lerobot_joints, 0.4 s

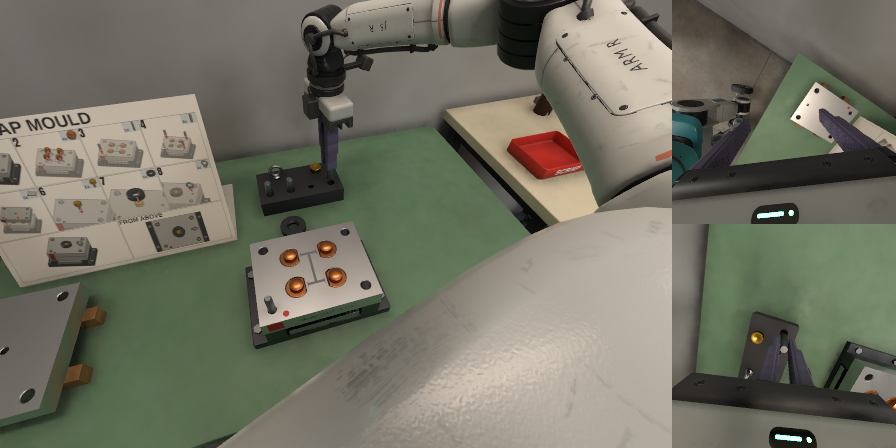R joints 104 37 -122 64 -69 74 120, 582 -330 107, 0 -1 -100, -99 16 -1, 15. L joints 150 65 -133 115 115 -93 -27, 370 330 271, 0 0 -100, 93 36 0, 128. Torso joints 363. Base. Head -34 50. Camera 134 -43 526, 53 -36 -77, -56 -83 0
{"right_j1.pos": 104.1, "right_j2.pos": 37.0, "right_j3.pos": -122.1, "right_j4.pos": 64.1, "right_j5.pos": -69.5, "right_j6.pos": 74.4, "right_j7.pos": 120.3, "right_grip.pos": 12, "left_j1.pos": 149.6, "left_j2.pos": 65.2, "left_j3.pos": -132.6, "left_j4.pos": 115.2, "left_j5.pos": 115.2, "left_j6.pos": -93.2, "left_j7.pos": -26.9, "left_grip.pos": 100, "t1.pos": 362.6, "forward.pos": 0.0, "left.pos": 0.0, "turn_left.pos": 0.0, "pan.pos": -34.3, "tilt.pos": 50.4}

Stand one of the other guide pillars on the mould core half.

{"right_j1.pos": 110.2, "right_j2.pos": 37.5, "right_j3.pos": -119.9, "right_j4.pos": 79.3, "right_j5.pos": -71.1, "right_j6.pos": 76.8, "right_j7.pos": 118.3, "right_grip.pos": 0, "left_j1.pos": 149.6, "left_j2.pos": 65.3, "left_j3.pos": -132.6, "left_j4.pos": 115.2, "left_j5.pos": 115.2, "left_j6.pos": -93.2, "left_j7.pos": -26.9, "left_grip.pos": 100, "t1.pos": 362.6, "forward.pos": 0.0, "left.pos": 0.0, "turn_left.pos": 0.0, "pan.pos": -34.2, "tilt.pos": 50.4}
